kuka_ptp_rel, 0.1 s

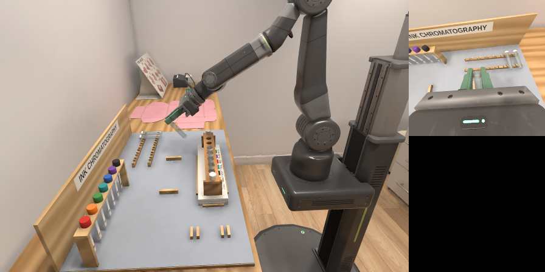R joints 2 19 103 20 7 -21, 594 -74 177, 78 1 -62, 0 -100 -2, 18. Torso joints 426. Base. Camera 479 782 539, -2 -89 -46, -100 3 -3

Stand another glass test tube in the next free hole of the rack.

PTP_REL {A1 -1.92, A2 -1.94, A3 3.28, A4 3.43, A5 -5.71, A6 -2.42}
GRIP(0.0)
